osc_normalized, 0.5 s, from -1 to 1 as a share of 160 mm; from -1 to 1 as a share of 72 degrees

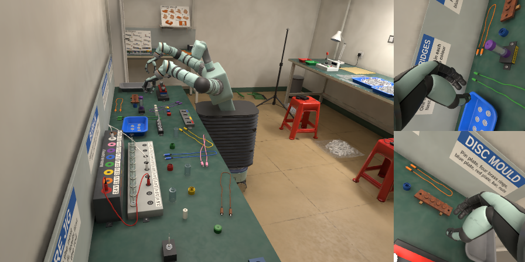R 589 -116 211, -7 19 -98, 100 0 -7, 29, tips 12 18 104, 20 60 105, 5 61 105. L 578 310 190, 18 27 -95, -94 32 -8, 17, tips 13 -26 104, 20 -55 105, 5 -55 105. Base. Camera 434 1970 747, -10 -89 -45, -100 8 5

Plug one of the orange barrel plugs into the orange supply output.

[0.611, 0.157, -0.016, 0.241, 0.097, -0.175, 0.26, 0.000, 0.000, 0.000, 0.000, 0.000, 0.000, 0.000, 0.000, 0.000, 0.673, -0.341, -0.328, -0.131, 0.050, 0.168, 0.46, -0.005, 0.062, 0.015, 0.008, -0.023, 0.001, 0.000, -0.022, 0.011, 0.000, 0.000, 0.000]
